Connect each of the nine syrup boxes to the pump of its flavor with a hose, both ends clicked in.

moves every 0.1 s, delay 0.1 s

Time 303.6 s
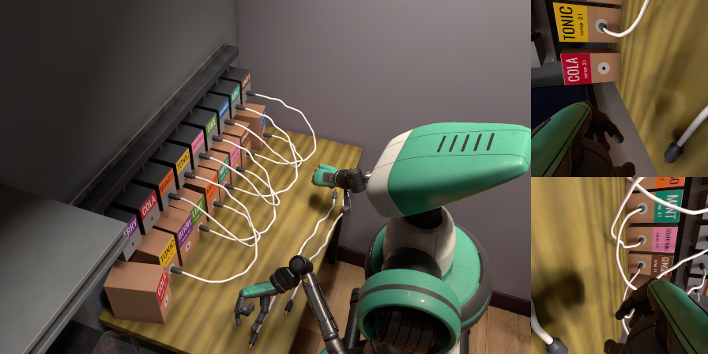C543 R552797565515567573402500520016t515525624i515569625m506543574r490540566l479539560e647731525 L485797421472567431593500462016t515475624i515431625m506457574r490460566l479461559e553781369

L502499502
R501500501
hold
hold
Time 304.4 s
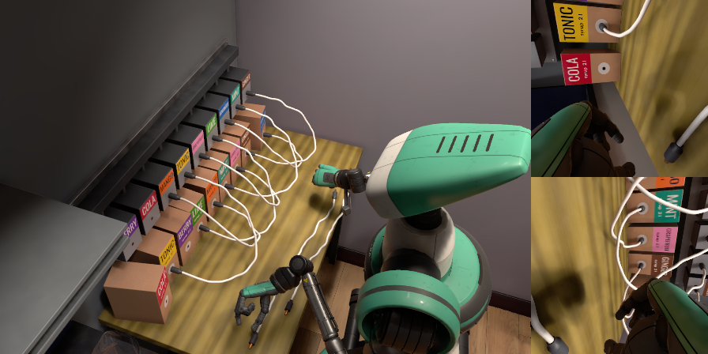C543 R552797565515567573402500520016t515525624i515569625m506543574r490540566l479539560e648731523 L485797421472567431593500462016t515475624i515431625m506457574r490460566l479461559e552781369

Re507531472
Re505530471
Re502530471
Re500522477
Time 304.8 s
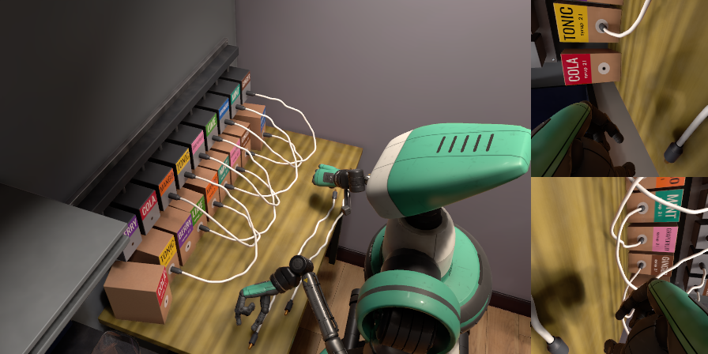C543 R553797565515567573402500520016t515525624i515569625m506543574r490540566l479539560e650742514 L485797421472567431593500462016t515475624i515431625m506457574r490460566l479461559e552781369

hold
hold
R500500500
hold
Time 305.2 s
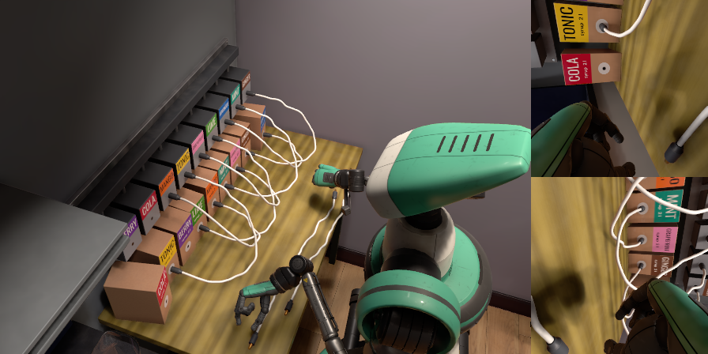C543 R553798565515567573402500520016t515525624i515569625m506543574r490540566l479539560e650747508 L485797421472567431593500462016t515475624i515431625m506457574r490460566l479461559e552781369

hold
R509507499 L505509498
R518517499 L509520497500501500500
R525528498 L512530496
R524532498 L511534496
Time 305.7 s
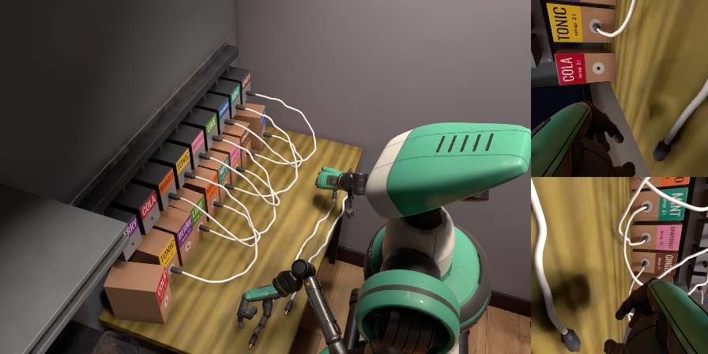C543 R557802565515567573402500520016t515525624i515569625m506543574r490540566l479539560e652747505 L487802421472567431592500462016t515475624i515431625m506457574r490460566l479461559e554781367

R516531499 L507532497
R507526500 L503525499501501500500
R501515500 L500513500
R500506499 L500505500
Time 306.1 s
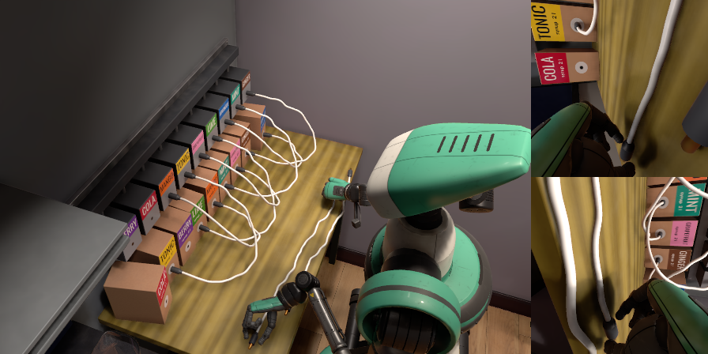C543 R563814565515567573402500520016t515525624i515569625m506543574r490540566l479539560e654750498 L490813420471567431592500461016t515475624i515431625m506457574r490460566l479461559e558781365

hold
Rt501500500
R500501500500500500500
Ri500499500
Ri501499500
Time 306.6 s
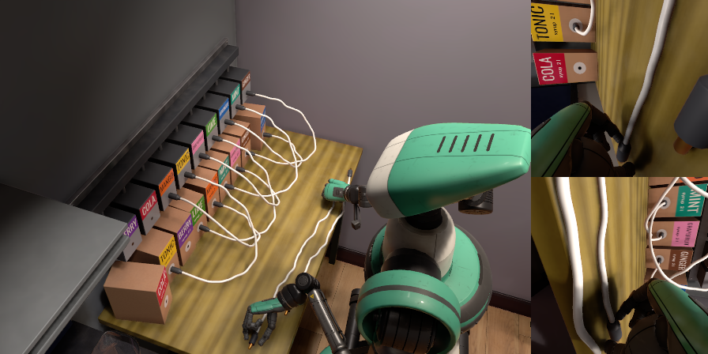C543 R562814564515567573402500520016t514525624i515569625m507543574r490540566l479539560e653751497 L490814420471567432592500461016t515475624i515431625m506457574r490460566l479461559e558781364

Rt501505500i500495500 L500500500t500496500i500504500
R501502499 L499502500
Rt501505500 L499503500t500496500i500505500
R501502499t501505500i501493500 Lt501496500i501505500
Rt501505500 Lt501496500i501505500
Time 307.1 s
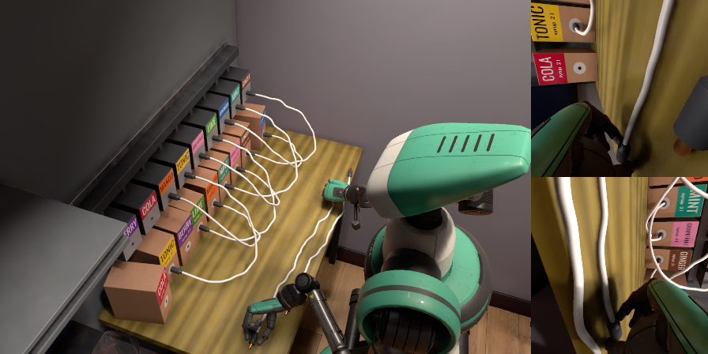C543 R562814564515567573402500520012t514529625i515568626m507543574r490540566l479539560e653751496 L490814420471567432592500461011t514472624i515435625m506457574r490460566l479461559e558781364

Rt501505500i501492499 Lt501496500i501506500
Rt501505500i502490499 Lt501496500i501507500
Rt501505500 Lt501496500i501508499
Rt502515495i503480494m500500498r500500499l500501499 Lt501499500i501505499
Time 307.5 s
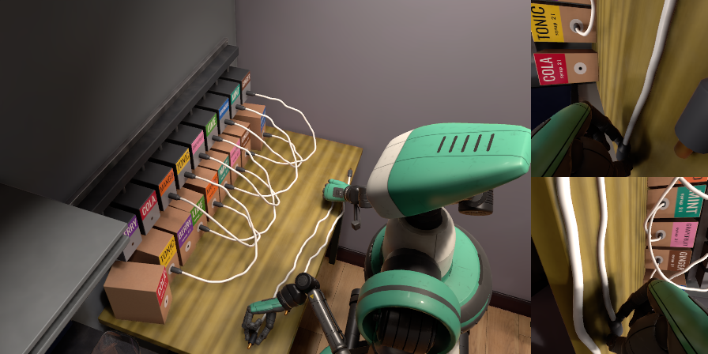C543 R562814564514567573402499520005t514533625i515565627m507543574r490540566l479539560e653751496 L489814420470567432592501461006t514468624i515437627m506457574r490460566l479461559e558781364

Rt504530486i507467484m500500497r500500497l501500497 Lt502484495i503520493m500500498r500499498l500500499
R501498499t505534482i508462480m500500497l501500497 L500497499t504469486i507534483m500500497r500500497l500500497
R500488498t504531484i507465482m500500497r500500497l501501497 L500487499499501498500t506460478i509542474m500500497r500500497
R494480497500500498500t505536481i508462479m500500497r500500497l501500497 L495476498498504497500t505464481i508538478m500500497r500500497l501499497
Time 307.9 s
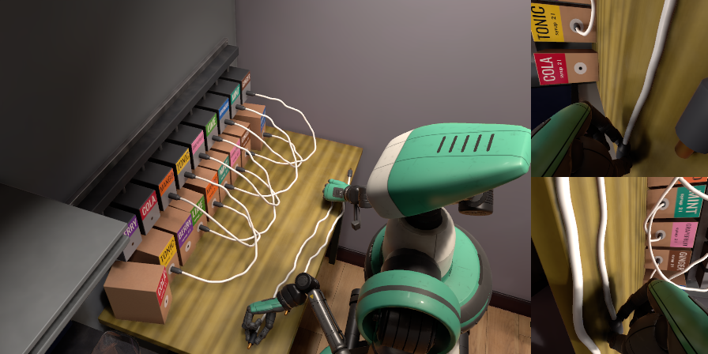C543 R562814564515567573402500520002t515536624i515562626m507544572r490540564l479539557e653751496 L489814420471567432592500461003t515466624i515440626m506457573r490460565l479461558e558781364

R486477495499500496500t504529486i506468484m500500497r500500497l500500498e497492521 L489469496497508494500t504471487i506531485m500500497r500500497
R481479492499500494500t503522491i505475489m500500497r500500497l500500498e491496526 L484467494496512491500t503479492i504524490m500500497r500500497l501499498
R477482489499499494500t502517494i503480492m500500497r500500497l500500498 L481468493494514490500t502483494i503521492m500500497r500500497l500500498
R476485487498499493500m500500497l500501498 L480470492493515489500t503478491i504524489m500500497r500500497l500500498e477495492
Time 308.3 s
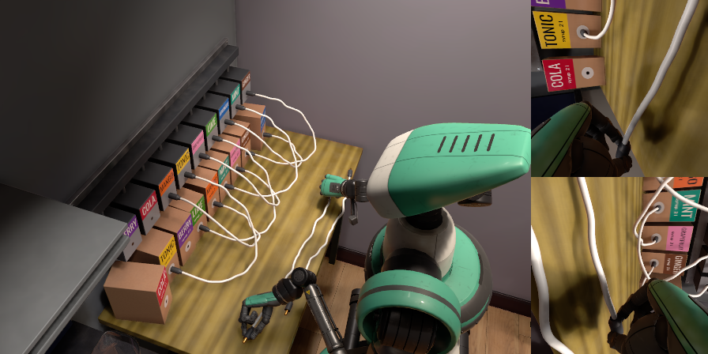C543 R558806562518567572402505520002t515536624i515561626m507544568r490540560l479539554e652748503 L486803418469567432587492452003t515466624i516440626m506456569r491460561l479460555e554781362

R477487486498499493500t502518493m500500497r500501498l500501498 L480471492493516490500t503474489i505527487m500500497l500500498e475494493
R478488484499498493500 L480471492492516490500t503476490i505526488m500500497r499499498l500499498
R479491482499498493500t502519493m500501498r499501499l500501499 L481473491492516491500t502480492i504522491m500500497
R479491480499497493500 L481473491491516491500t502482493i503520492m500499498r500499499l500499499
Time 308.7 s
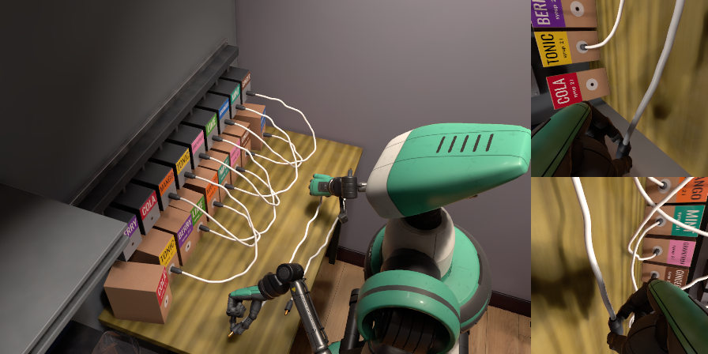C543 R549800556523566572403514518003t515535624i515561626m507544565r491541557l479540552e645751512 L478791415463565433572475436003t515466624i516440626m507456565r490460558l479460552e545779360

R480492478498497493500m500501498r500501499l500501499 L482475491491516492500t502479492i503522491m500499498r500499499
R481493475498496494500 L482476491491516492500t502481493i502520492l500499499
R482494472499495494500 L483476491490516493500r500499499
R483496468499494493500r499502499 L484476491490516494500r500498499
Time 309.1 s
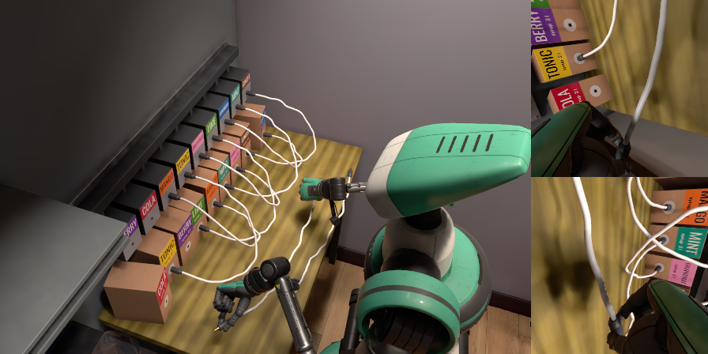C543 R541797547526565572404524514003t515535624i515561626m507545562r490542556l478542551e635754518 L470780412456561434553458426004t515466624i515440626m507455563r490459557l478458551e536775358

R484497465499493493500 L485477491490516495500
R486499460499492493500 L485478490490517495500
R488500455499490494500 L486479490490517496500
R488501451500489494500 L487480489490517496500
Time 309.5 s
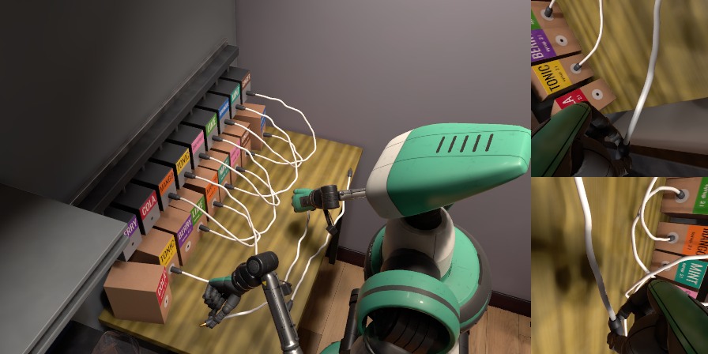C543 R535796533526563574406533505003t515535624i515561626m507545562r490543556l478542551e626759519 L463771408445555437531444423004t515466624i515440626m507455562r490457556l478458551e527770357

R488503448500488493500 L489481490490517497500
R488503445500487493500 L490481490490517498500
R489503443500487494500 L492481491491517499500
R488503443500486494500 L494482492491517499500
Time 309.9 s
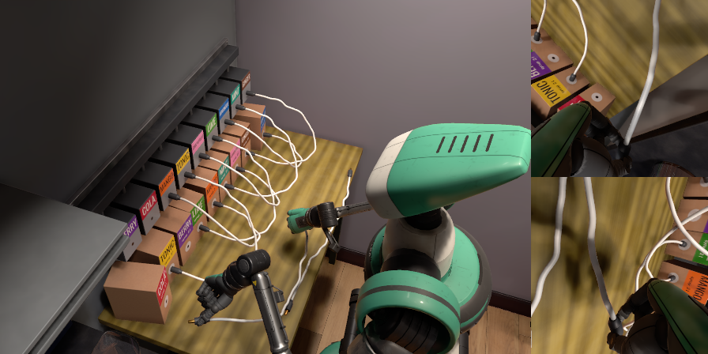C543 R530797513519560578410542489003t515535624i515561626m507545562r490543556l478542551e616767515 L458763404433549445511432427004t515466624i515440626m507455562r490457556l478458551e521765352

R487502443501486494500 L496482494492516500500
R485501443501485494500 L497484495492516500500
R483500444501485495500 L498484496493516500500
R481499445502485495500t503521492i504478491 L500485497494516501500
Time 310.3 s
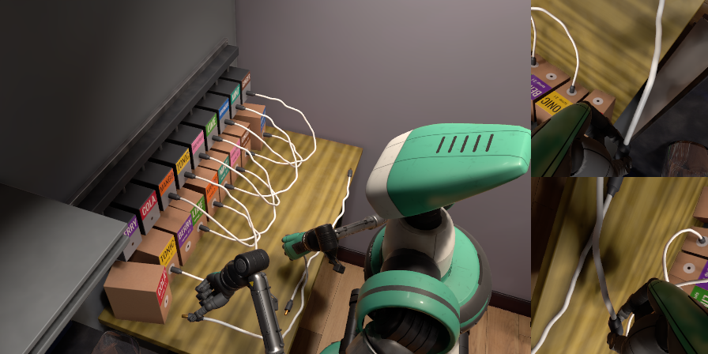C543 R524798490508558581417549473003t515535624i515561626m507545562r490543556l478542551e604775506 L456755402421543456494424435004t515466624i515440626m507455562r490457556l478458551e518760348

R478498447502484495500t503520493i504479492 L501485498494516501500
R475496448502484495500t502519493 L502486500494516502500
R471495450502484495500t502521492i504478491 L503486501495516502500
R468493453503484495500t503525489i504474488 L504486504495516502500
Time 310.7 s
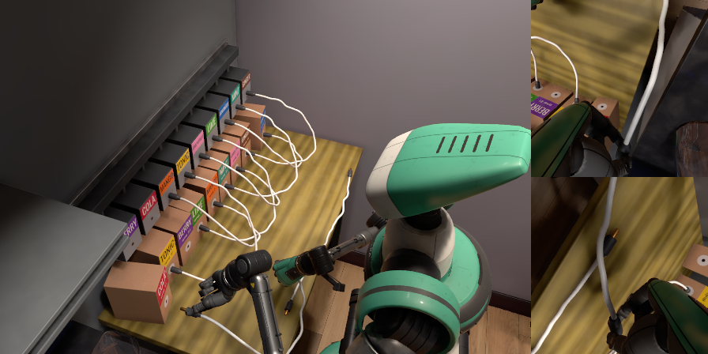C543 R515797468494555584429556458003t515535624i517561626m507545562r490543556l478542551e590779494 L456749402412539471482419445004t515466624i515440626m507455562r490457556l478458551e516757343

R466492456503483495500t504529487i503470486 L503485506495515502500
R463490459504483494500t505533484i505467483 L502484510496514502500
R460488462505483494500t506536481i508464480 L501483514496514502500
R457486468506483494500t506539478i509460477e454480483 L498482520496512502500e485485506
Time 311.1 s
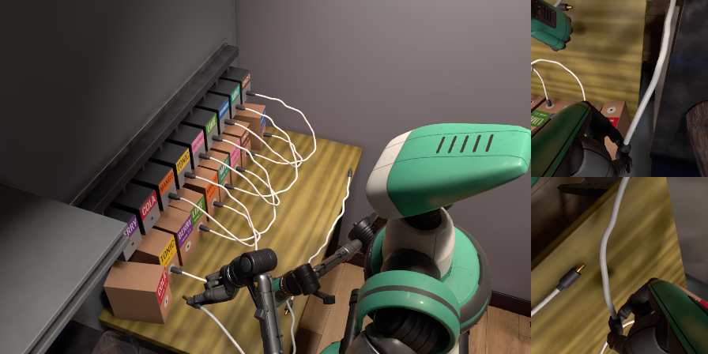C543 R500794449479551584445564447003t515535624i515561626m507545562r490543556l478542551e573778481 L457743405407534489474414455004t515466624i515440626m507455562r490457556l478458551e514754341

R456485476507482494500e448472496 L494482525497509502500e480482513
R457485489508484494500e449466507 L487481532497505502500t503479492i504522491
R460486504509486494500i509460476e456465514 L480482540498500502500t503480493i504521492
R465486518509488494500e466467520 L474482546498495502500t502481493i503520492
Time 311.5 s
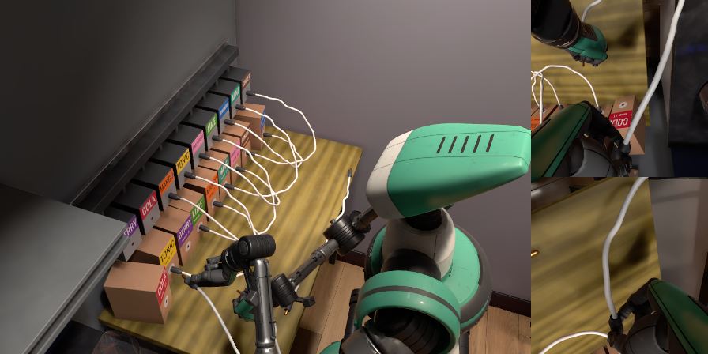C543 R482788439464544582463574444002t515537623i515562626m507545562r490543556l478542551e553767477 L454736415405532499471412463004t515466624i515440626m507455562r490457556l478458551e507747347

R471488529509490494500e477474523 L470484548498491501500t502477491i504524490
R476491537509493495500 L467486549499488501500t503473489i506528487
R478495543510494495500t504531485i507465482 L465489549500486501500t503469486i506532484
R478499546509496496500t503524490i506471487m500501499r500501499l500501499 L467495546500486501500t504466483i507535481e491466550
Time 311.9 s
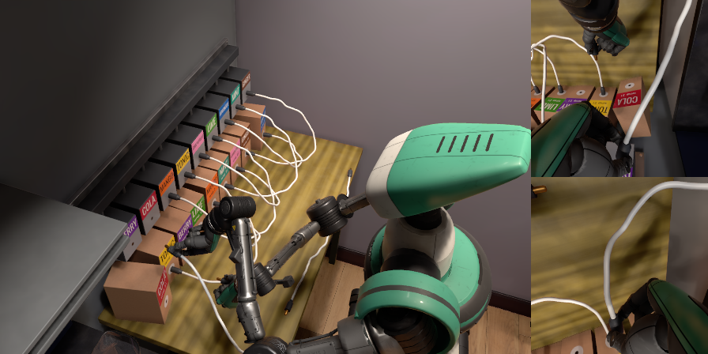C543 R469783449456536582477584451002t515537623i515562626m507545562r490543556l478542551e543756485 L442729433405530488476410463003t515466624i516440626m507455562r490457556l478458551e498738369

R478504547507497497500t502517494i504479492 L470501540499488501500t505463481i508538478e494463539
R477511542504498498500r500500499 L476509529500492501500t505461479i508540476e498473526
R475517536m500499501r500499500l500499501 L483517518501496500500e501490516
R474523532t502521492i503477491 L488525511
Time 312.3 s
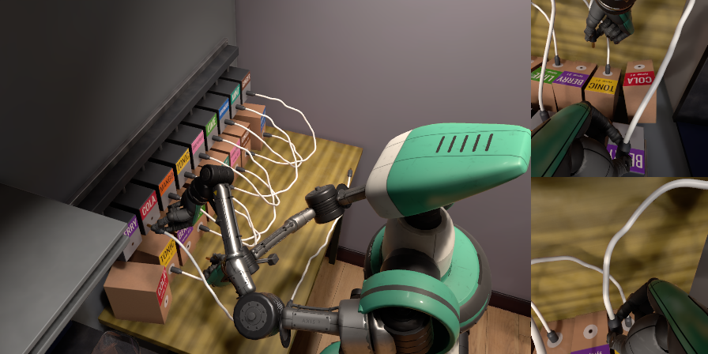C543 R460784467454530583484590459004t516535624i517562626m507546561r490544555l478543550e542753493 L430729449409529471484410460003t515465623i516440626m507455562r490457556l478458551e496725386

R472527532t502525489i503473488 L490530509
R472525530500500501500t503528487i502469485 L491528509t505468485i507535482
R477521525t505532485i502466482l501500500 L493523508t504476490i505528487m500499499r499499499l500500499
R485514516t507535482i506463479 L495515505t503481493i504523491
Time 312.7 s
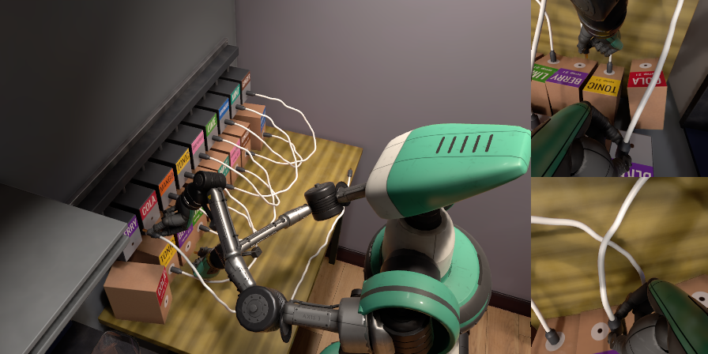C543 R449794480454529584484590460002t514536624i517561626m507545562r490543555l477542551e541752494 L425740453409530470484410459003t515465623i516440626m507455562r490457556l478458551e497727389

R494507507t508539478i508460476 L498507502t502483494i504521492
Ri508460476 Lm500500501l500500501
Rt506532484i507466482
Rt504524490i505472488m500501499r500501499l500501499
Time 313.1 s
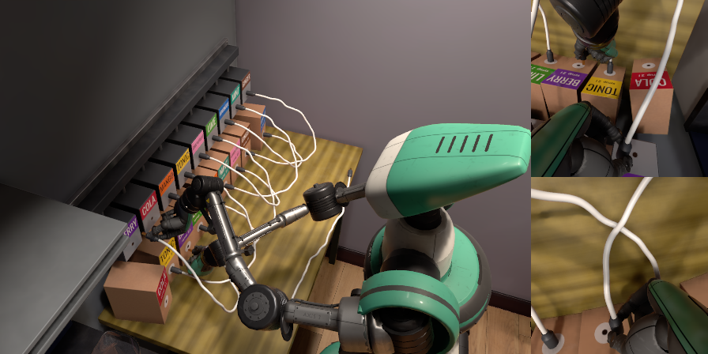C543 R445798485454529584483590459002t515536623i515561626m507545562r490543555l478542550e540751493 L424744454409530471484410459004t516466624i518440626m507454562r489456555l478458550e498728391

R500499500t502517493i503480492
hold
Rt501518493m500499501r500500501l501499501
hold
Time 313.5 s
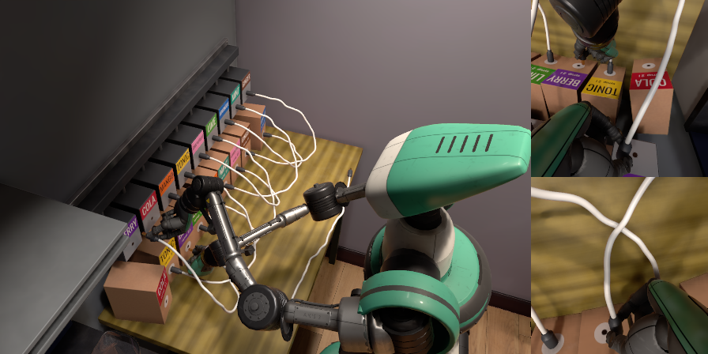C543 R445797485453529583483590459003t516535624i515561626m507546561r490544554l478543549e540751493 L424744454409530471484410459004t516466624i518440626m507454562r489456555l477458551e498728390

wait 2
R500501501 L500500499
R500504507 L495504494
R500508513 L491509489499499500500t503482494r500501501
R501511515 L489511488
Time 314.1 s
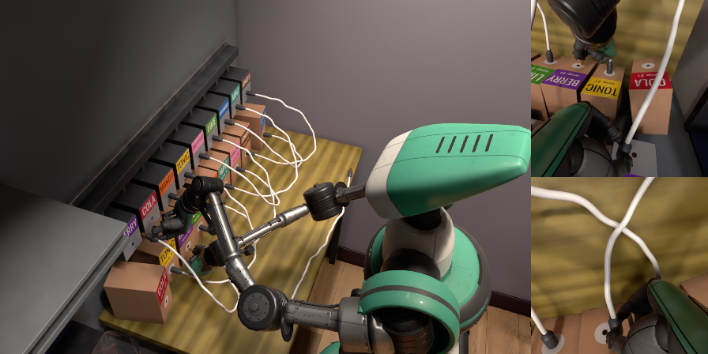C543 R445798486453529583483590459003t516535624i515561625m507545562r490544556l478542551e541751493 L423744454409530471484410459004t516466624i518440626m507454562r489456555l477458551e498728390

R500511513 L491511491500499499500
R499507509 L493508495
R497503505 L494504498
L495502501
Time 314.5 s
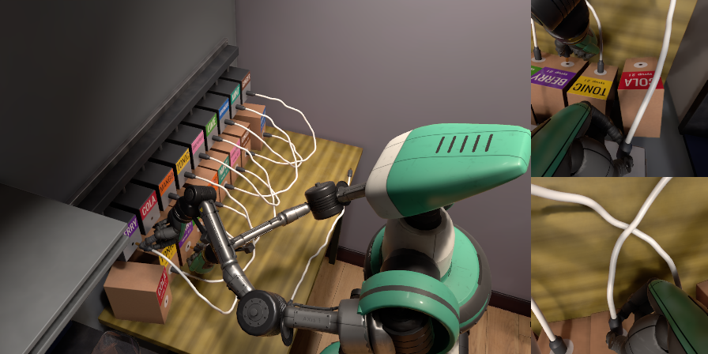C543 R445802491454529584484590459003t516535624i515561625m507545562r490544556l478542551e542752495 L419749450410530469484410459004t516466624i518440626m507454562r490457556l478458551e497730388

R499500501 L496502502
L496502502
Rt500519493 L496502502
L496500502
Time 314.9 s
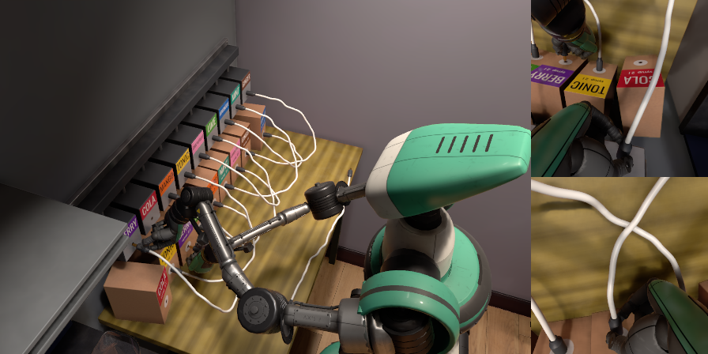C543 R444803491453529584483590459003t516535624i515561625m507545562r490544556l478542551e542752495 L417750450410530469484410459004t516466624i518440626m507454562r490457556l478458551e498729389

L497499502500499500500
L497498502
L497498502500499501500t502479492i501522490
Lt503475490i503526488
